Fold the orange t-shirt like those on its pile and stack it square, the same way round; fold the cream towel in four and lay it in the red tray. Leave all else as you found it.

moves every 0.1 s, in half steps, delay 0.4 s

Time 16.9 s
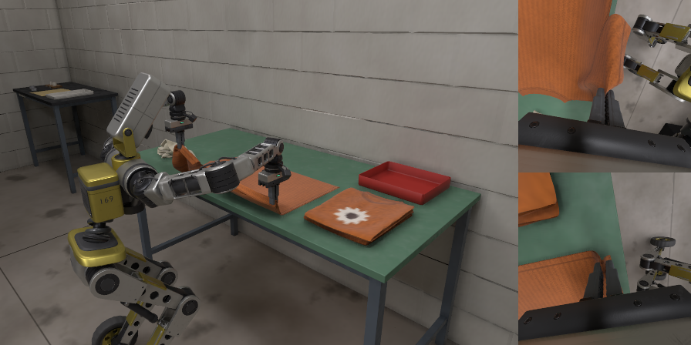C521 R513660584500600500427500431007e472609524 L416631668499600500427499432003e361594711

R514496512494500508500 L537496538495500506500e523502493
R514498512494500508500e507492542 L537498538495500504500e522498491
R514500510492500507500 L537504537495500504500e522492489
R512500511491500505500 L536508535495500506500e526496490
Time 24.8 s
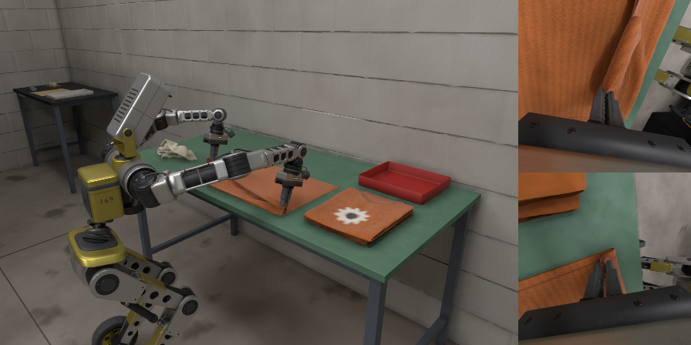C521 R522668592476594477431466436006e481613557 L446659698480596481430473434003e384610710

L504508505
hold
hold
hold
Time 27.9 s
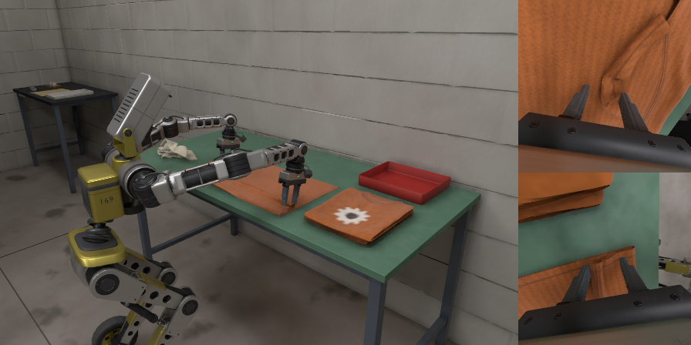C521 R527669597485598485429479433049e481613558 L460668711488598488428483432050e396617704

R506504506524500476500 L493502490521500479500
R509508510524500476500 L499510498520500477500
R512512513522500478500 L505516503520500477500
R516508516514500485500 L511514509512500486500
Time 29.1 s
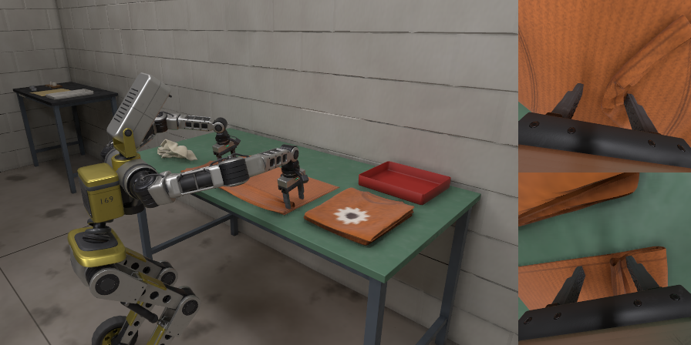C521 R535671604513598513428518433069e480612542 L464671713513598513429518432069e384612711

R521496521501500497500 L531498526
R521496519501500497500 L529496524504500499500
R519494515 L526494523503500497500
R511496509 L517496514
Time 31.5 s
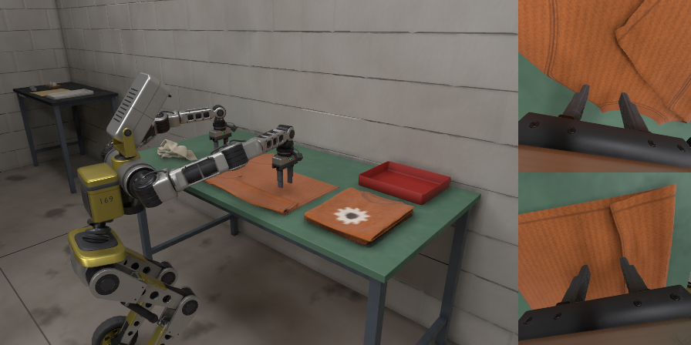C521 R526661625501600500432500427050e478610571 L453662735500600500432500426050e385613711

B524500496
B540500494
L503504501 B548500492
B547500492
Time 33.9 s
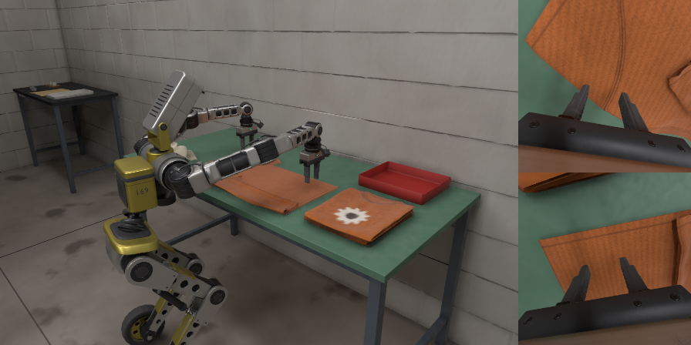C521 R555661636500600500429500429050e505610584 L486662749500600500430500429050e417613727

B511500499
B511500499
B511500498
B510500498
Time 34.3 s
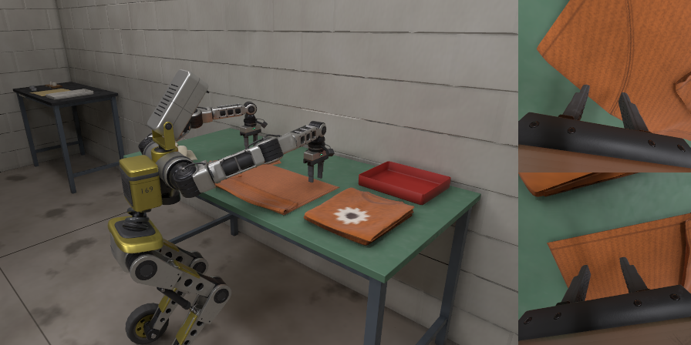C521 R559661638500600500429500430050e509610585 L491662750500600500429500430050e422613729

B510500498
B510500498
B509500498
B509500499
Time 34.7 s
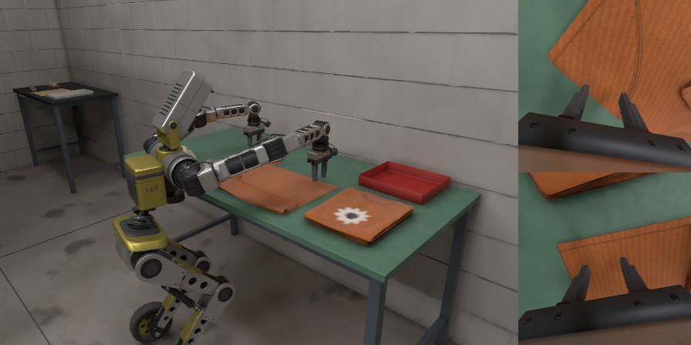C521 R564661639500600500428500430050e513610587 L496662752500600500429500430050e426613732

B508500499
B508500499
B507500499
B506500499
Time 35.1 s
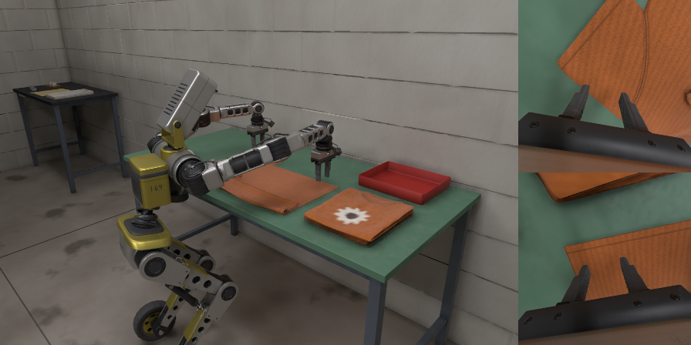C521 R567661641500600500428500431050e516610589 L500662754500600500428500430050e431613734

B505500499
B504500499
B503500499
B503500499
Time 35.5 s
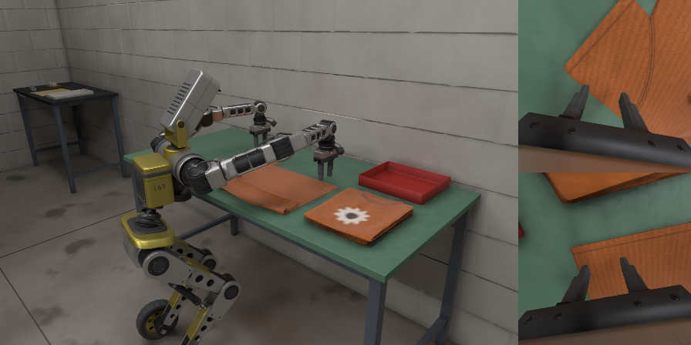C521 R570661642500600500428500431050e519610590 L503662755500600500428500430050e434613735

hold
hold
hold
hold
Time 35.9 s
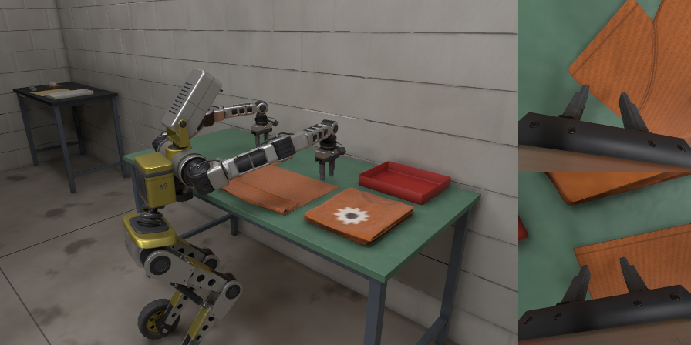C521 R572661642500600500428500431050e521610591 L505662756500600500428500431050e436613736

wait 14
R509514501 L509512503
R516528505 L521524506
R521536506 L528532508500502500500
R521532506 L526530509
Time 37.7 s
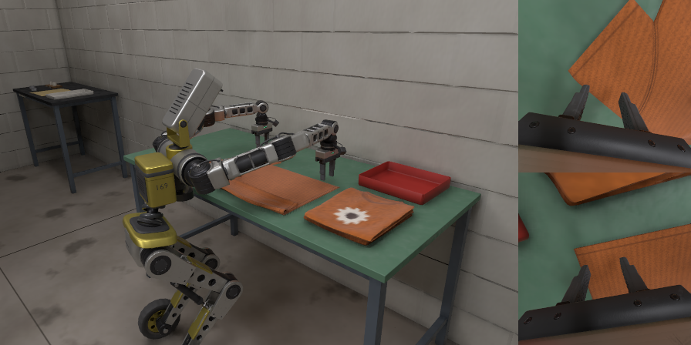C521 R572661642500600500428500431050e521610591 L505662756500600500428500431050e436613736

R521532506 L524530509
R518534505500502500500 L523528507
R511528503 L514526506
R504520501 L505520503
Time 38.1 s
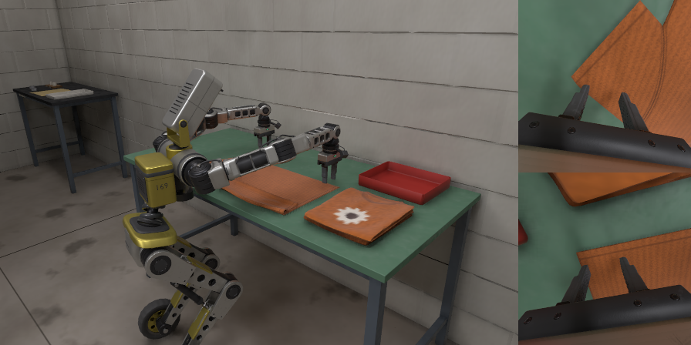C521 R575666643500600500428500431050e521613594 L509666757500600500428500431050e441616734

R500514500 L501514502
R500512500 L500512500
R500508500
L500506500
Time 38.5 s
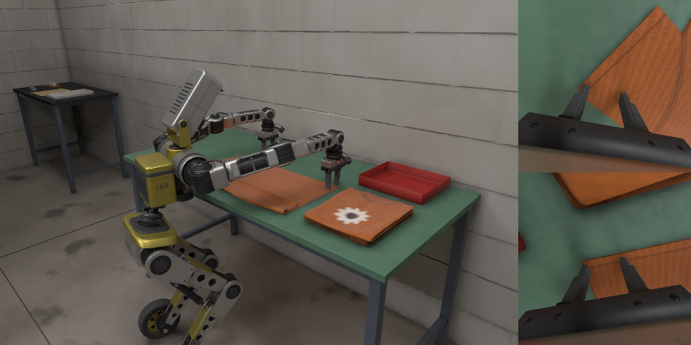C521 R578672644500600500427500432050e521619599 L513672758500600500427499431050e448621729

hold
hold
R497504499500500500490 L497504497500500500490
R497504497500500500490 L496504495500500500490
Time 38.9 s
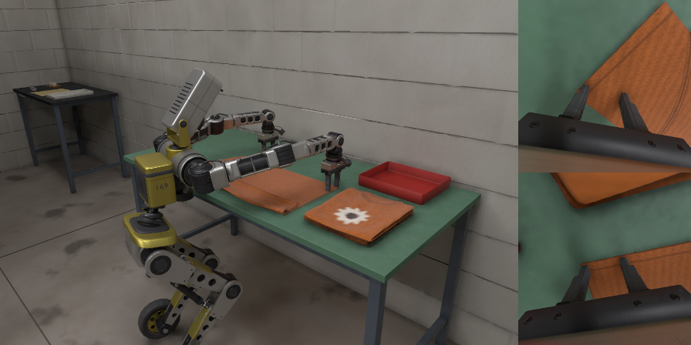C521 R578674644500600500427500432050e522620599 L513674759500600500427500431050e447622730

R496504495500500500494 L494504495500502500492
R494504494500500500490 L494504495501500502490
R494504494500500500493 L494504494501500502493
R494504494501500502490 L494504494498500501490
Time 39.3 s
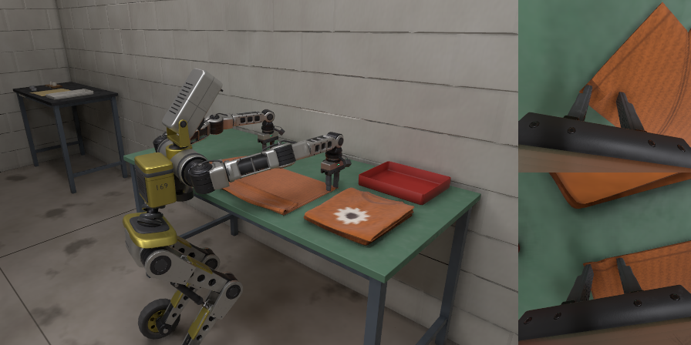C521 R578674644500600500427500432040e522619598 L513674758501600500427500431040e447622730

R494504494 L494504495
R494504495498500501493 L494504495500500500492
R494504495 L494504495
R494504495500500500494 L492504496501500502496
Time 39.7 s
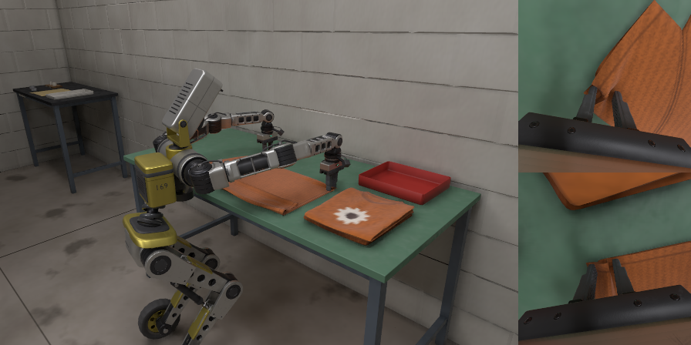C521 R577675642501600500427501432020e522618595 L512674757500600500427500432020e444621732

R496504493 L492504494
R496504493 L494504494501500502495
R494504494 L494504495
R494504494498500501495 L492504496
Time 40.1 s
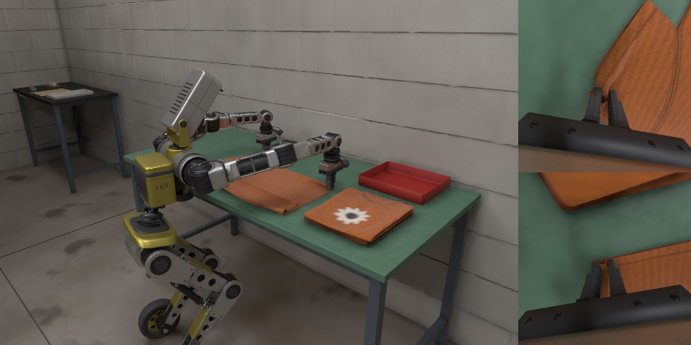C521 R575675642500600500427500431006e523617593 L511674756501600500427501431008e442620734

R496504495 L495504497498500501500
hold
hold
hold
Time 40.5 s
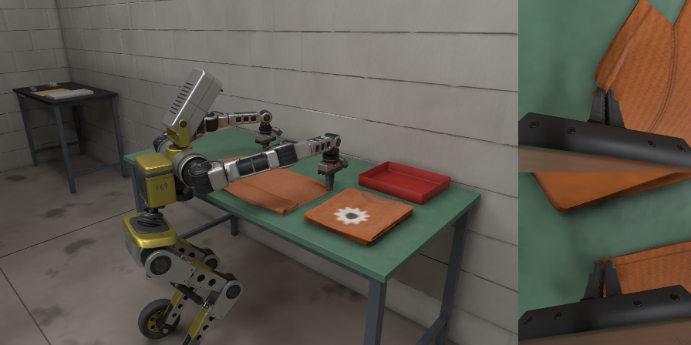C521 R574674640501600500427501432003e523617590 L510674755500600501427501431004e440620735

R499496496 L491484492e489482504
R496490495 L483462486
R496484493 L480448483
R496482495 L478450484
R496484495 L477452482
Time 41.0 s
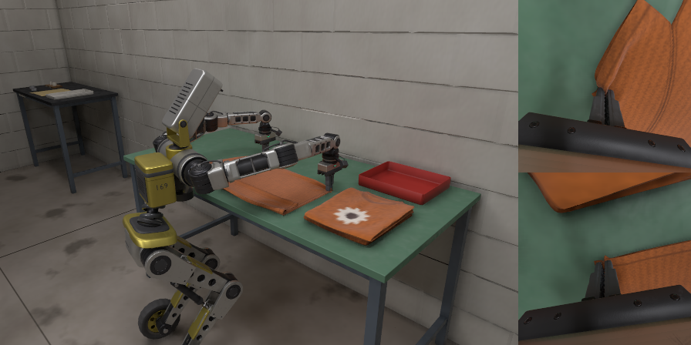C521 R574674640500600500427500432003e523616589 L509674755500600500427500431004e440620736

R496484495 L477454480
R496486495 L476456478
R496486495 L474458479
R494488495 L472458479e472474505
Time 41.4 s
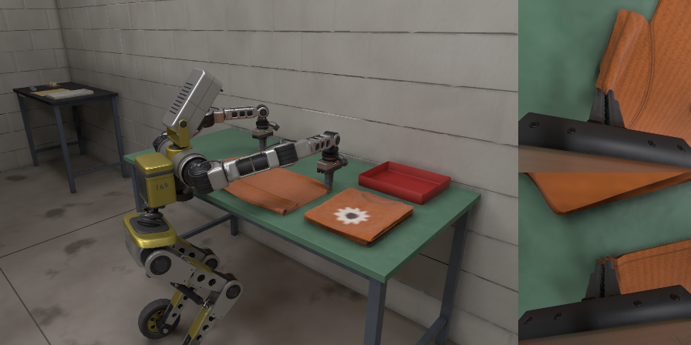C521 R573672639500600500427500432003e523615588 L505665751500600500427500432003e435614738

R494488495 L471458476
R496490495 L471460474
R496490493502500499500 L471462474500500500500
R496490493503500497500 L469462474502500499500
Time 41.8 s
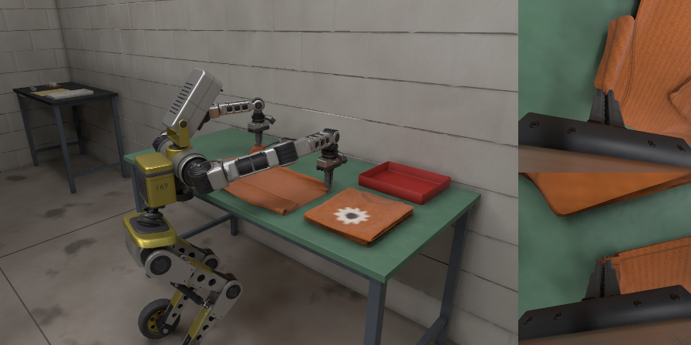C521 R573669638500600500427500432003e522613586 L500656747500600500427500432003e429609739

R494490494505500494500 L469460474503500497500
R493490492508500493500 L469460474505500494500
R491488490510500491500 L469462474505500494500
R490490488511500488500 L468470472506500494500e465482501
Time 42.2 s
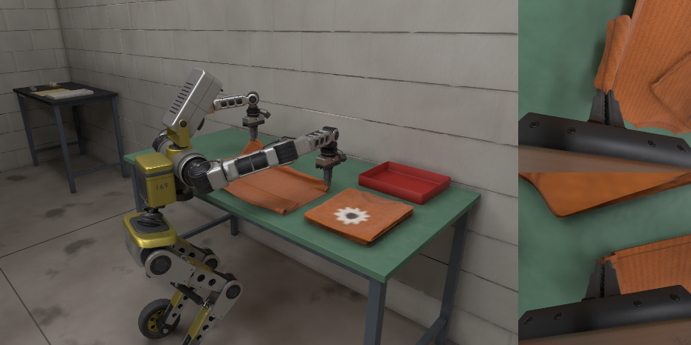C521 R571666637500600500427500432003e522611584 L494647742500600500427500431003e423605740

R490494488511500488500 L468480470506500494500
R487498485510500491500e491492452 L464494467505500494500
R485500486510500491500e489492453 L464506465505500494500
R485502486510500491500 L464514465505500494500
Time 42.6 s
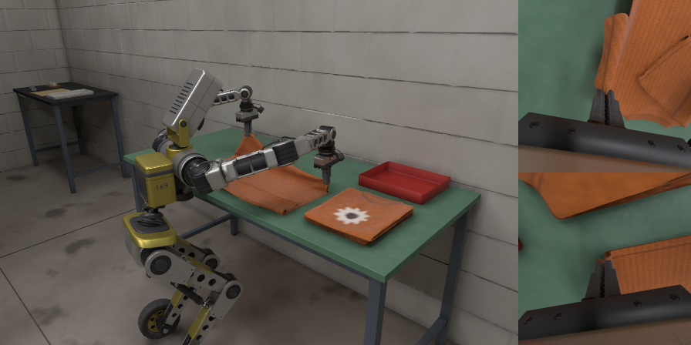C521 R570664635506600505427508432003e522609576 L487639736504600503427505432003e415602742

R484502484510500491500 L464518465505500496500
R485502486508500491500 L464520465503500497500
R486504488508500493500 L464522465501500497500
R488506489506500494500 L465528469501500497500
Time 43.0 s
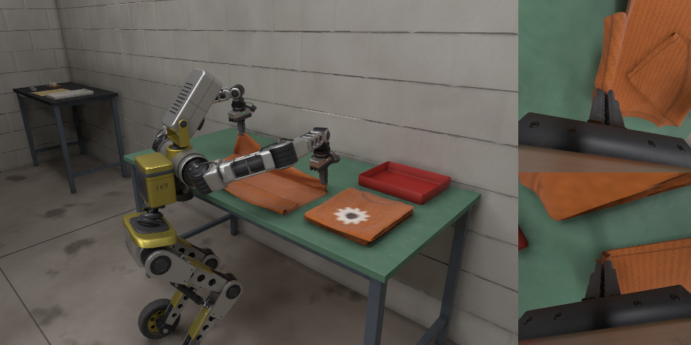C521 R567663632514598512428519433003e520608565 L480637729509599508428512432003e407600743

R490506488506500494500 L467530469
R491508490506500494500 L469534470e480506504
R491508490506500494500 L472534471500500500500
R494506494 L482522483
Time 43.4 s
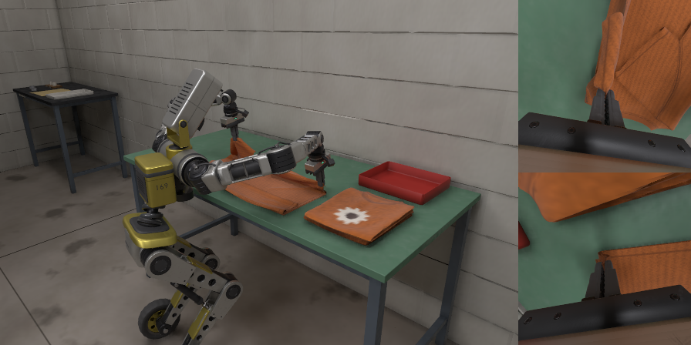C521 R564664629520596519430527434003e517609556 L472641722512599511428516432003e401602745

hold
hold
hold
L500500500502500499500
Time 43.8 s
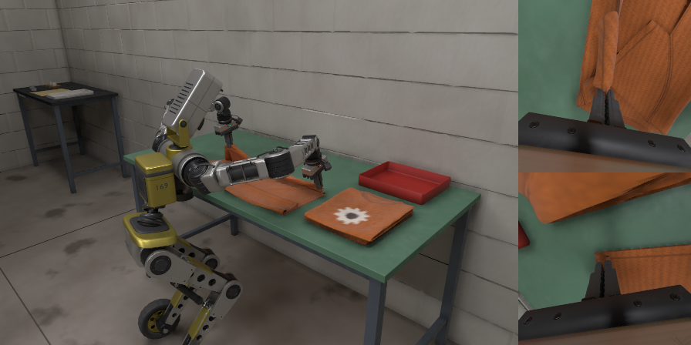C521 R562665627524594523431533436003e515610550 L465648715513599511428517433003e397604746

hold
hold
hold
hold
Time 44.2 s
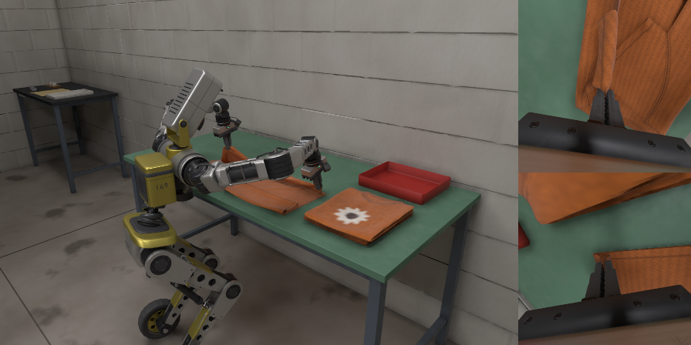C521 R561666627525594523431534436003e515610550 L464649715512599511428517432003e396605746

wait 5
R503500501 L503500501 B499500500
R506500505 L506500505 B497500500
R508500506 L510500505 B495500500
R513498507 L513500507 B493500500
R516500510 L515500508 B491500500
R518500511 L518500511 B489500500
R521500512 L521500512 B487500500
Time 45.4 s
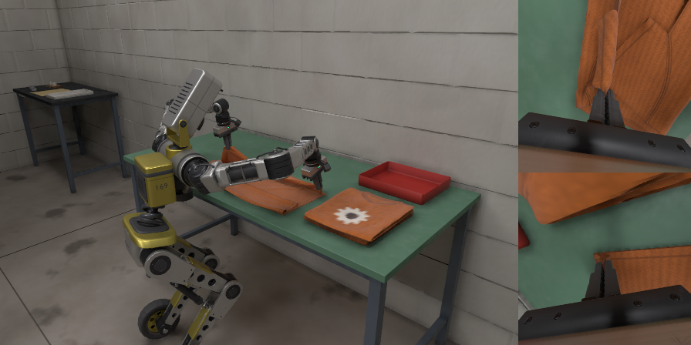C521 R562666627524594523431534436003e515610550 L464649715513598512428517433003e396605745

R523498514 L523500514 B486500500
R525498513 L523500514 B485500500
R528500514 L526500515 B485500500
R528502514 L528498516 B485500500
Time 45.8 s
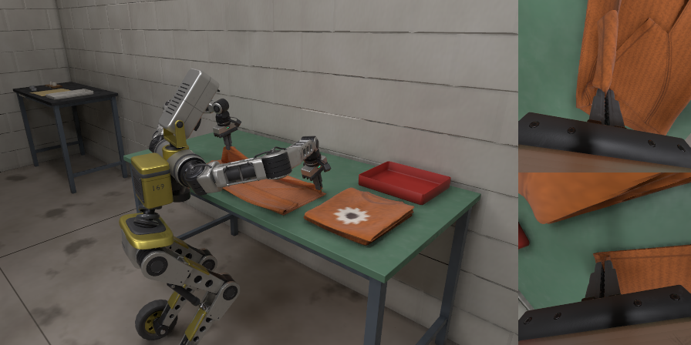C521 R561666627524594523431534436003e513610551 L464649715513599512428517433003e395604744

R528500516 L528500516 B484500500
R526500517 L526500515e515494495 B484500500
R526498515 L526500515e515492495 B484500500
R526500515 L526498515 B485500500
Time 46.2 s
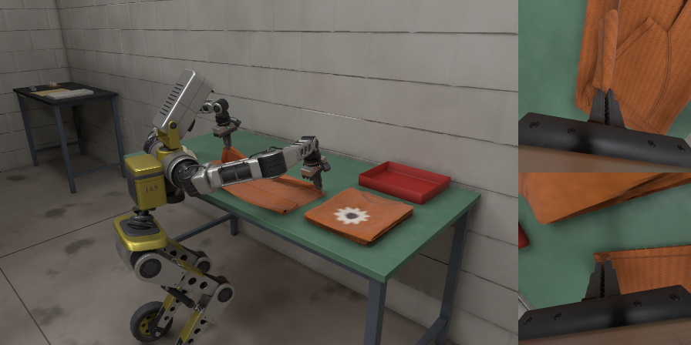C521 R561666627524594523431534436003e510611553 L464649715513599512428517433003e393604740

R523500514 L523500514 B486500500
R521500512 L521500512 B488500500
R520500510 L518500511 B489500500
R518500509 L518500509 B491500500
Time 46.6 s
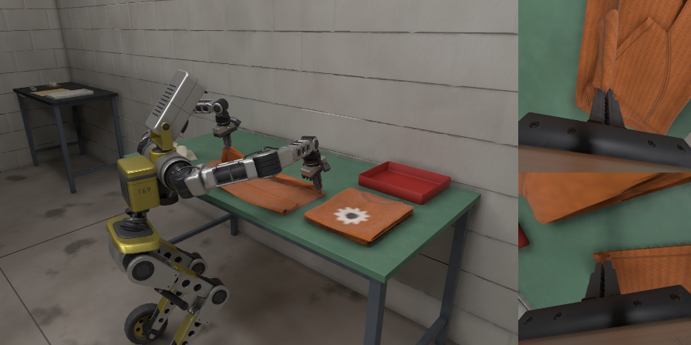C521 R561666627524594523431534436003e505611556 L464649715513599512428517433003e391603736

R513500507 L513500507 B492500500
R508500506 L510500505 B494500500
R505500503
L503500501
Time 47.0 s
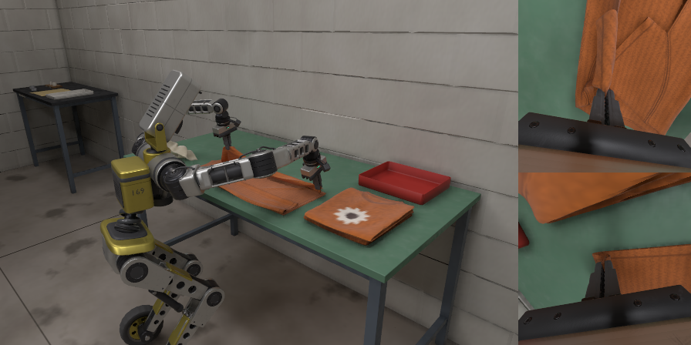C521 R561666627524594523431534436003e502612558 L464649715513598512428517433003e390603733

hold
hold
hold
hold
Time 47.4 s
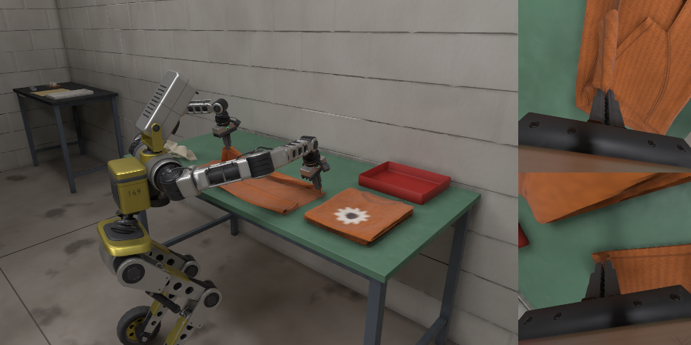C521 R561666627525594523431534436003e500613559 L464649714513598512428517433003e389603731

hold
R499502496 L490512488501500497500
R496506495 L479524479503500497500
R494506494 L473530475503500497500
R496508493 L475530474503500497500
R496508493 L475530474503500497500
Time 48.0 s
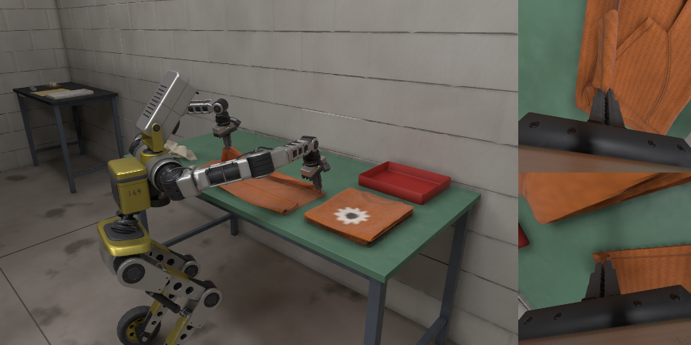C521 R561666627525594523431534436003e500613559 L464649714513598512428518433003e389603731

R496508495 L473528475503500497500
R496506495 L474530477503500495500
R496508495 L476530476505500494500
R497508497 L476530476505500496500
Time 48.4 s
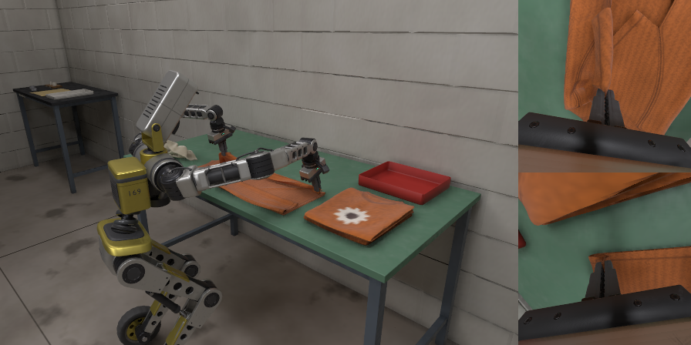C521 R560667625525594523431534436003e500613557 L458656709516598515429521433003e386605733

R497508497 L474528477505500496500e492500501
R497506497 L473526475505500494500
R497506497 L475522474505500494500
L484514484503500497500
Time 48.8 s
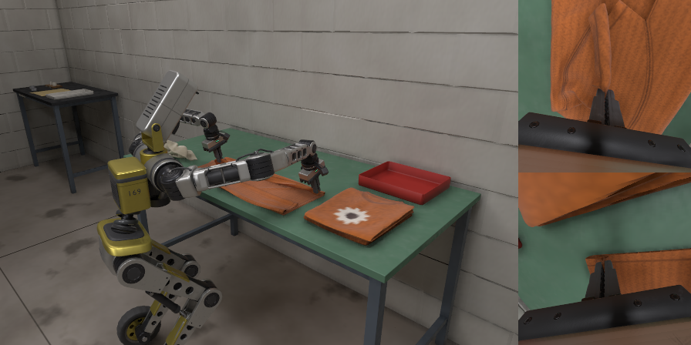C521 R559669624525594523431534436003e500614556 L453662704519597518429526434003e382608734

R500502500
hold
hold
hold
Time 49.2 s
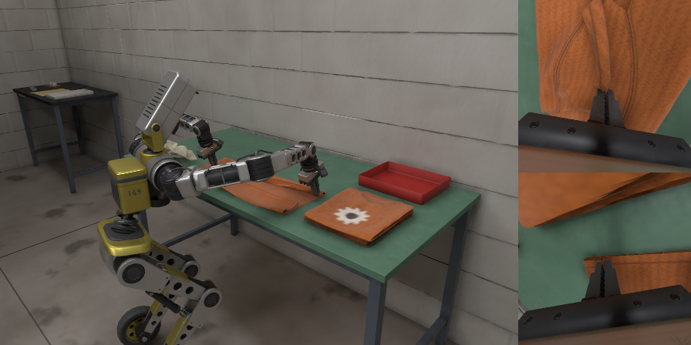C521 R558670624525594523431534436003e500614555 L447667699522595521430530435003e381608734

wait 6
L494502494499500503500
R499500498499500503510 L490504488495500506510
R497500497495500506509 L489502487494500506509
R494500495494500506522 L490500488494500506516
R492498496494500506500 L490500488494500506500
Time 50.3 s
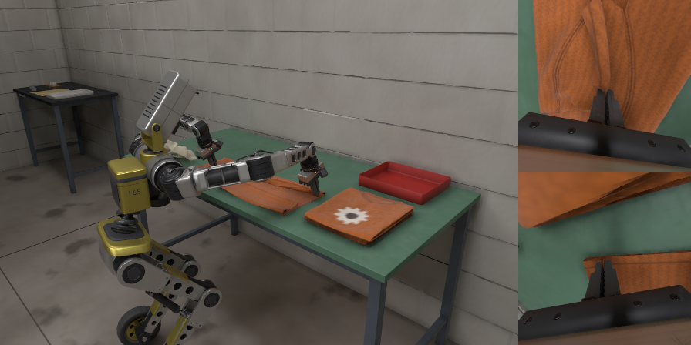C521 R558670624525594523431534436003e500614555 L447668698522595521430530435003e381608734

R491496492494500506523 L490500488494500506525
R491496490494500506500 L491498490494500506500
R488494489494500506513 L491496492494500508513
R486494488494500506500 L492494494492500509500
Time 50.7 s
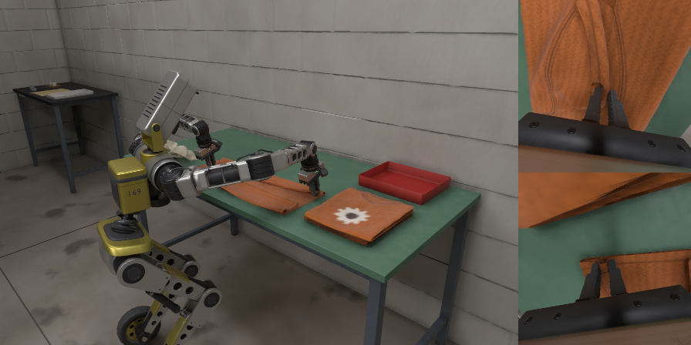C521 R557670623521596520430529435025e500614556 L445668696518597517429524434025e381608734

R486494488494500506500 L494492494494500506500
R491496492
R497498499499500503500 L497498499
R500500500
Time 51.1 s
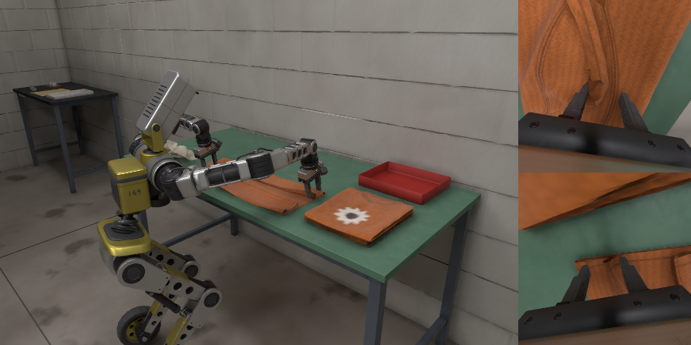C521 R555669621517597516429523433050e500613557 L443667694512598512428517433050e382608734

L500500500
hold
R500500500498500501512 L503500501497500503512
R497502497488500510500 L509502510490500509500
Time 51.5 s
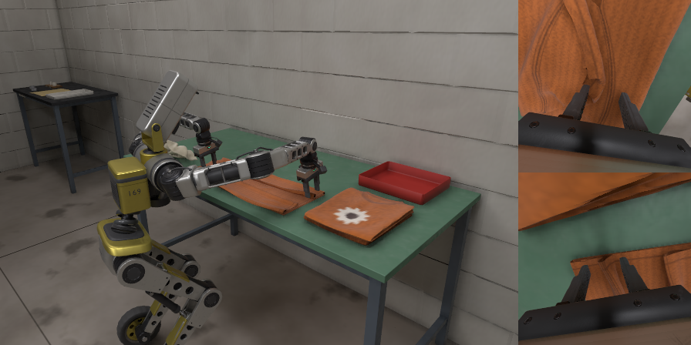C521 R554668620514598513428519433050e500612557 L442667693511599510428514433050e381608734

R494504495481500521508 L518502517483500518508
R492508496478500524500 L513506515478500524500
R489510493478500524500 L503508503478500524500
R486510490479500521500 L494512495481500521500e515504500
R484510488484500516500 L490514488486500515500
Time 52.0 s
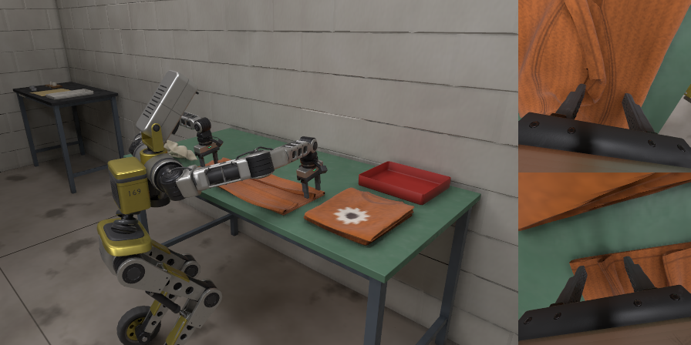C521 R553669619511599510428515432062e500612559 L443666694508599507427510432062e382609734

R481506485489500512500 L483510480490500509500
R479500481492500509500 L477504474
R481496479494500506500 L473500469499500503500
R481496479494500506500 L472500465499500503500
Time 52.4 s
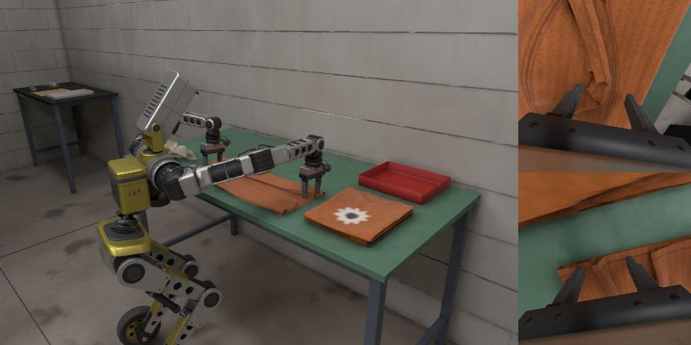C521 R551670618494600495427492432069e501615573 L444668695491599491428487432070e386611734

R479498479494500506500 L472500465497500503500
R477496480494500506500 L472498465
R476496476 L470496465497500503500
R478496478497500503500 L473496467497500503500
